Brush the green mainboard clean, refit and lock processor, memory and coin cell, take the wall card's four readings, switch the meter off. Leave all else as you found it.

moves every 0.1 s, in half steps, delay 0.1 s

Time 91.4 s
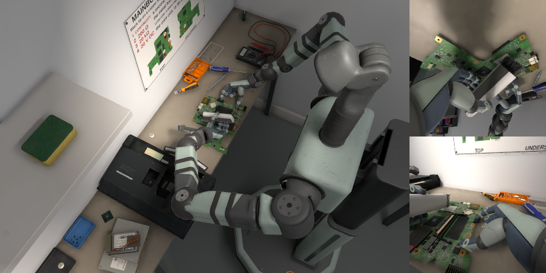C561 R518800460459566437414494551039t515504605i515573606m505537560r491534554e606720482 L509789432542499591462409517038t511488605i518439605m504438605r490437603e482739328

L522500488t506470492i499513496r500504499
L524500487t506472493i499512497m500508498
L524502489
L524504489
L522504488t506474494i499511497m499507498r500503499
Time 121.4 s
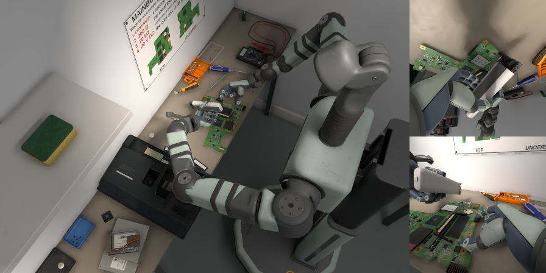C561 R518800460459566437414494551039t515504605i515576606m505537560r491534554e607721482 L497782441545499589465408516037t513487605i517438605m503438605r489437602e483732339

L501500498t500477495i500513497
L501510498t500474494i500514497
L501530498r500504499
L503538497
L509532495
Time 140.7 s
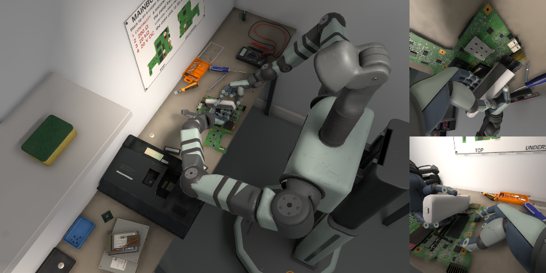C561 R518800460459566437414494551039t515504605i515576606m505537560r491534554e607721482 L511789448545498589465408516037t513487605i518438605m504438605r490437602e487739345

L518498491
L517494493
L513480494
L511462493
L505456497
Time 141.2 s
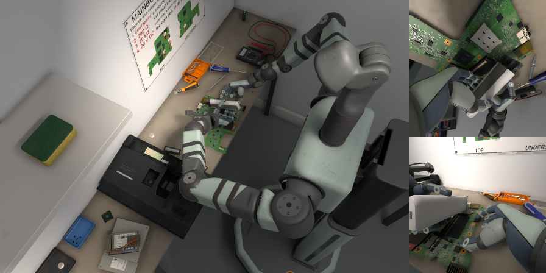C561 R518800460459566437414494551039t515504605i515576606m505537560r491534554e607721482 L515787447545498590465408516037t513487605i518438605m504438605r490437602e487740342

L498460501
L476476511
L454492523
L442506530
L444516530
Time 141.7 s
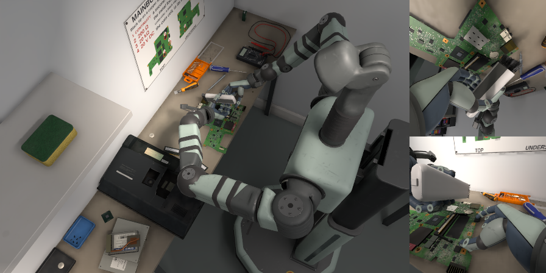C561 R518800460459566437414494551039t515504605i515576606m505537560r491534554e607721482 L509780450545499589465408516037t513487605i518438605m504438605r490437602e486735344

L465528516t503475494i499513497m500508497r499503499
L488536503
L505534495
L511526495t501472493i499514497m500508498r500502500
L507514496t500471492
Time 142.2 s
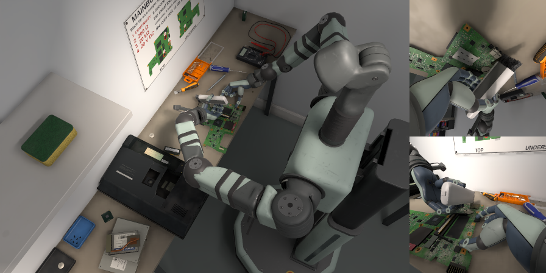C561 R518800460459566437414494551039t515504605i515576606m505537560r491534554e607721482 L504788453545498589465408516037t515487605i517438605m504438605r489438602e490736351

hold
Lt503472493m500509497
Lt504474494i500513497
Lt504476495i500512498m500508498
L509498494t503478495i500510498m500507498
L514498492t503480496i500509498
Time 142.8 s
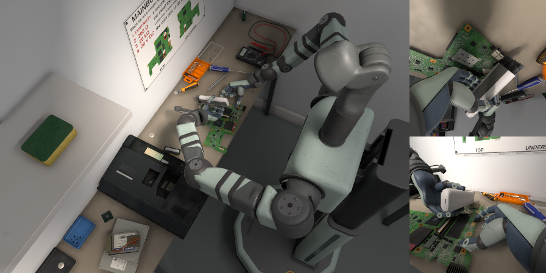C561 R518800460459566437414494551040t515504605i515576606m505537560r491534554e607721482 L504789453545498589466407516037t512487605i517439605m503438605r489437602e490737351

L518500491t503481496m500506498r500502500
L518500491t503480496
L518500491t503476495i500510498m500507498r500503500
L518500491t504470492i499513497m500509497
L518500491t504468491i499516496m500510497r501505499
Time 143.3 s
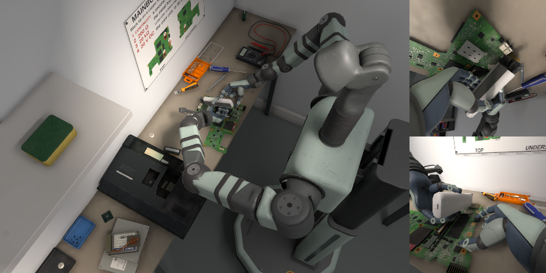C561 R518800460459566437414494551040t515504605i515576606m505537560r491534554e607721482 L509789451545499589465407516037t512488605i518439605m503438605r489437603e489738348

L518498491
L518498491
L518498491t504470491i500515496r500504499
L516500491t504472493i500513497m501508498r500503499
L516496491t502474494i500512497
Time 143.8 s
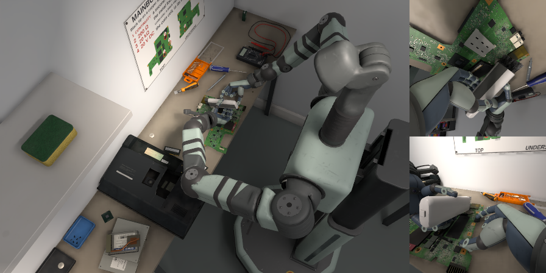C561 R518800460459566437414494551040t515504605i515576606m505537560r491534554e607721482 L514789449545498589465408516036t513487605i517439605m503438605r490438602e488740345

L514480492t502476495i500511498m500507498
L511462493t502479496i500509498r500502500
L503454497t501482496m500506498r500501500
L496462501t499483497i500509498
L468484521t499480496i500511498r500502500
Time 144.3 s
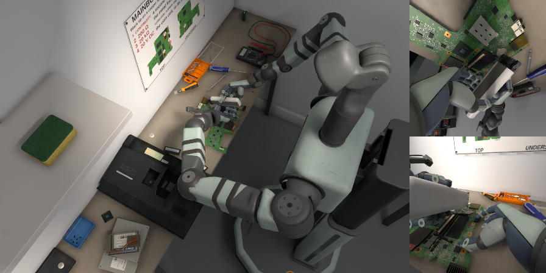C561 R518800460459566437414494551040t515504605i515576606m505537560r491534554e607721482 L516782448545499589465408516037t515487605i517438605m503438605r489438602e486737342

L442506538t500472493i500515497m500509498r500503500
L454528529t501466489i500518495m500511497r500504499
L482536509i499519495
L503534495t501468490i499518495
L511524493t500470492i500517496m501510497
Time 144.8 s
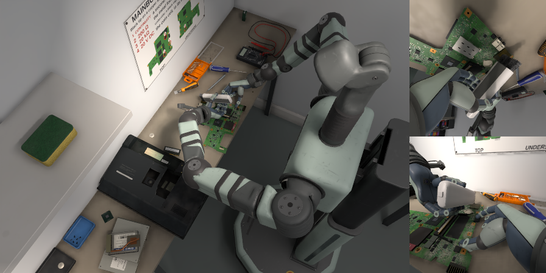C561 R518800460459566437414494551040t515504605i515576606m505537560r491534554e607721482 L508787453545498589465408516036t514486605i517438605m503438605r489438602e489736350

L514514492t499473493i500515496m501509497r501503500
L516506491t500478495i500512498m501508498r501502500
L518500491t501483497i500508499m500506499
L518498491t501486498i500506499m500505499r500502500
L518498491t501489499i500505499m500504499r500501500
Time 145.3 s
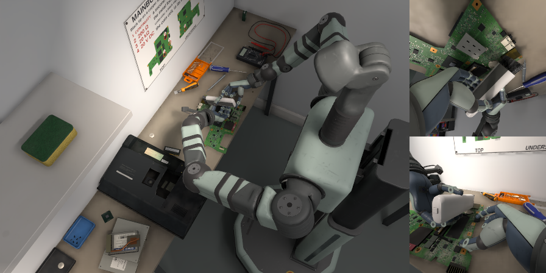C561 R518800460459566437414494551040t515504605i515576606m505537560r491534554e607721482 L512789452545498589465408516037t512487605i517438606m504438605r490437603e489738348

L518498491t501488498
L518498491t502482497i500508498m500506498r500502499
L516494491t502474494i500513497m500508497r500503499
L514480492t503464488i499518495m500511496r500505499
L511464493t504461486i499520494m500512496e493494489
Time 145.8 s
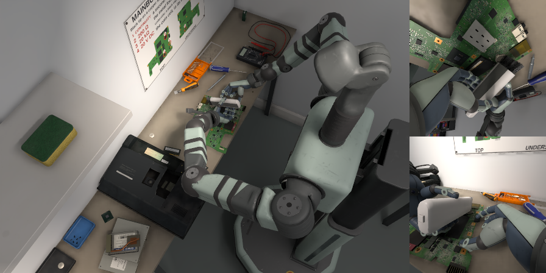C561 R518800460459566437414494551040t515504605i515576606m505537560r491534554e607721482 L516788450545498589465408516037t513487605i518438605m503438605r490437602e488740346

L503456497
L499460502t502465488
L478474518t501469491i500517496m501510497
L458492536t500475494i500514497m501508498r500503500
L446508547t499481496i501510498m501507498r500502500
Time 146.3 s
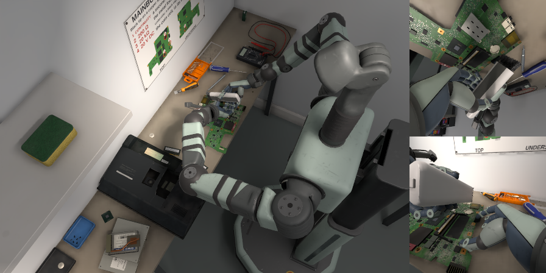C561 R518800460459566437414494551040t515504605i515576606m505537560r491534554e607721482 L514780452545498589465408516036t514486605i517438605m503438605r489438602e487736345

L450518544t498486498i501508499m500505499r500501500
L468526527t498489498i500506499
L489534507t498489498m500504499
L503534495t499483497i500508499m500505499
L511526493t500475494i500513497m501508498r501503499
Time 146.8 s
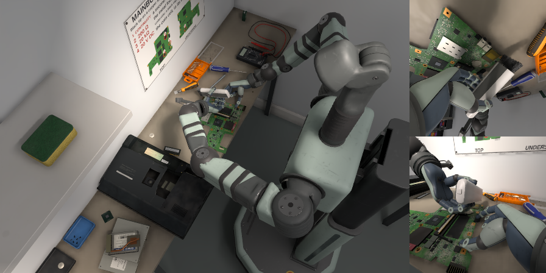C561 R518800460459566437414494551040t515504605i515576606m505537560r491534554e607721482 L506787460545499589465408516038t513488605i517438605m503438605r489437602e495735358

L514514492t502464488i500519494m501511496r501505499
L518504491t503461486i499521494m501512496
L518498491t503463487i499520494m500512496
L520500489t503465489i499518495
L520500489t503469491i500516496m500510497r500504499
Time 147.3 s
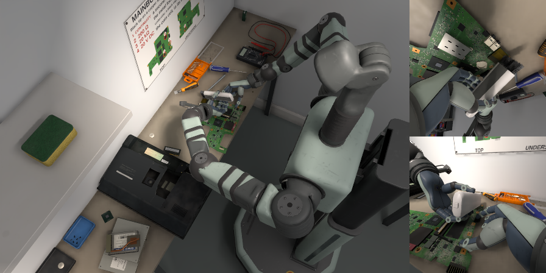C561 R518800460459566437414494551040t515504605i515576606m505537560r491534554e607721482 L509789458545498589465408516036t512487605i517439605m504438605r490437602e494737356

L518498489t502475494i500512497m500508498r500503499
Lt502481496i500509498m500506498r500502500
L505500497t502485498i500506499m500505499r500501500
Lt501488498i500505499m500504499
Lt502487498i500506499m500505499
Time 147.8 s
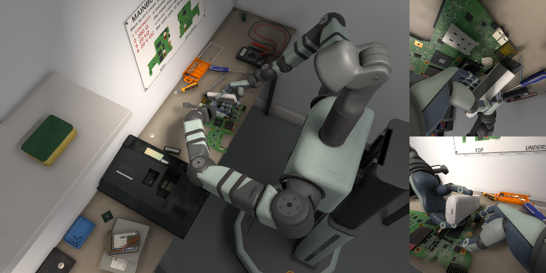C561 R518800460459566437414494551040t515504605i515576606m505537560r491534554e607721482 L512789457545498589465408516038t512488605i517438605m504438605r490437602e493739353

Lt502479496i500510498m500507498r500502500
L507498496t504469491i500515496m500510497r500504499
L514498492t505460486i499521494m500512496r500505499
L520500490
L520502490t505462486i499520494
L520502490t505465489i500518495
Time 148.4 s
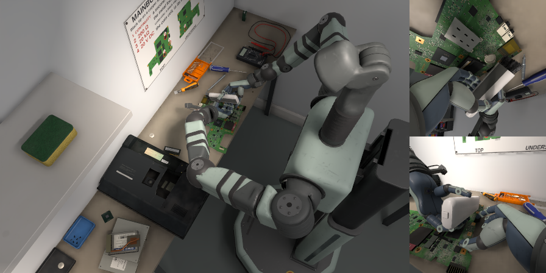C561 R518800460459566437414494551040t515504605i515576606m505537560r491534554e607721482 L515789456545498589465408516036t512487605i517439605m503438605r489437602e492739352

L516496490t503471492i500515496m501509497r500504499
L514478492t502477495i500512498m501508498r500503500
L511460495t501483497i500509499m500506499r500502500
L505452497t500486498i500507499m500505499r500501500
L498460499t499489499i500506499m500504499
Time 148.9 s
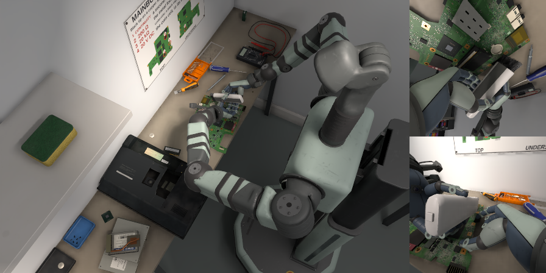C561 R518800460459566437414494551040t515504605i515576606m505537560r491534554e607721482 L519785454545498589465408516037t514487605i517438605m504438605r489438602e490739349

L474476511
L450492522t500482497i500509499m500506499
L439506529t501474494i500513497m500508498r501503499
L441516526t501471492i500515496m500509497
L462528514t501472492
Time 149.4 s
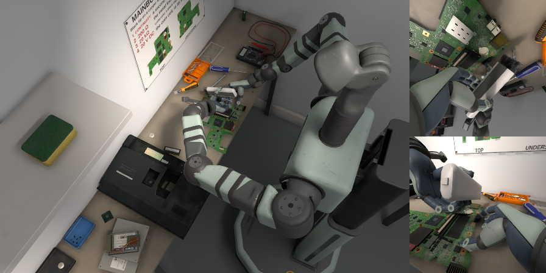C561 R518800460459566437414494551040t515504605i515576606m505537560r491534554e607721482 L510781458545499589465408516037t514487605i518438606m503438605r489438602e491734354

L486536504t500475494i499514497
L503534495m501508498r500502500
L511524493
L514514492t500477494i500513497
L518504491t500478495i500512497m500507498
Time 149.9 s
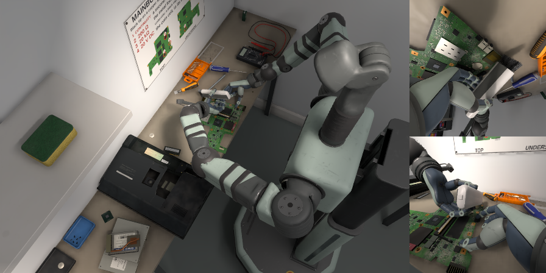C561 R518800460459566437414494551040t515504605i515576606m505537560r491534554e607721482 L506788460545498589465408516037t514487605i517438605m504438605r490438602e496736359

L520500490t501480496i500511498
L520500489t502479496i500510498
L520500489t502478495i500511498
L520498490
L518498491t502477495
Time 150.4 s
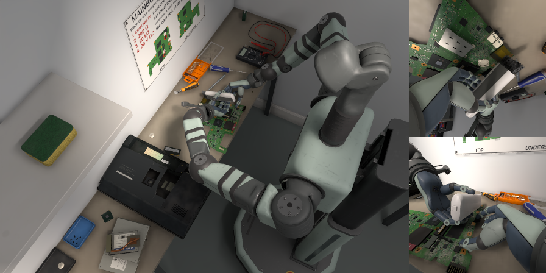C561 R518800460459566437414494551040t515504605i515576606m505537560r491534554e607721482 L511789458545498589465408516037t512487605i518438605m504438605r490437602e494738355

L520498490t503475494i499512497m500508498
L518500491t503474494i499513497
L518502491
L520502490
L518496491
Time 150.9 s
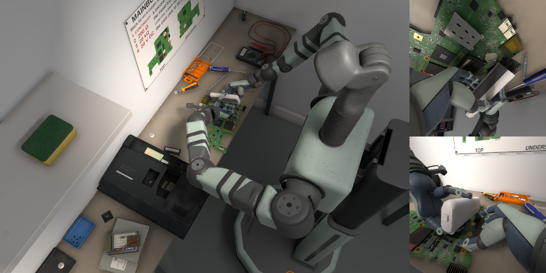C561 R518800460459566437414494551040t515504605i515576606m505537560r491534554e607721482 L516789456545498589465408516037t512487605i517438605m503438605r490437602e492740352

L514478492
L511460493
L505452497t502476494
L496458499
L473476509
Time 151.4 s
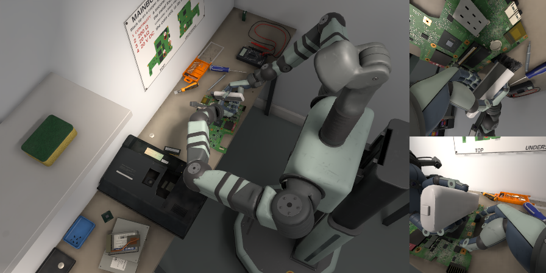C561 R518800460459566437414494551040t515504605i515576606m505537560r491534554e607721482 L519783454545499589465408516037t513487605i517438605m503438605r490438602e489738349

L450492522
L439508527t500477495i500513497
L441516526
L462528514
L488536503t499478495i500512497m500507498
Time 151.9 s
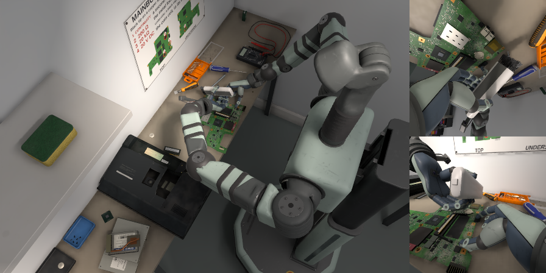C561 R518800460459566437414494551040t515504605i515576606m505537560r491534554e607721482 L507782460545499589465408516037t514487605i518438605m503438605r490438602e493733357

L505534495
L511524493
L514514492t500477495
L518504491t500475494i499513497m501508498r500503499
L518500491
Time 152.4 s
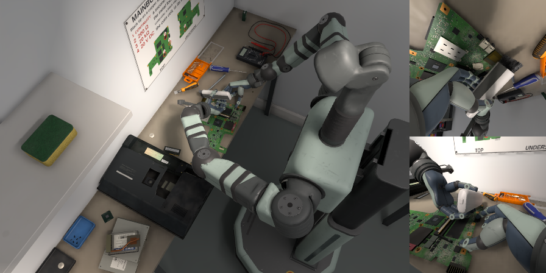C561 R518800460459566437414494551040t515504605i515576606m505537560r491534554e607721482 L508789460545498589465408516037t512487605i518438605m503438605r490437602e496737359

L520498489t503474494i499513497
L520498489r500503500
L518498491
L511500493
hold
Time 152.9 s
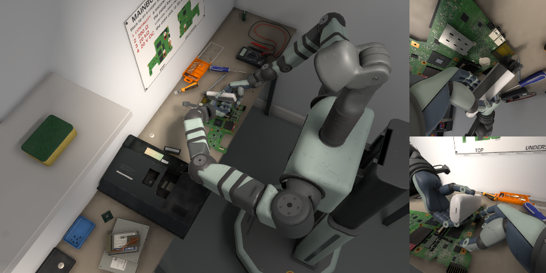C561 R518800460459566437414494551040t515504605i515576606m505537560r491534554e607721482 L512789458545498589465408516037t512487605i517438605m504438605r489437602e493738355

hold
hold
L509500495
L516500491
L520500490e500514492
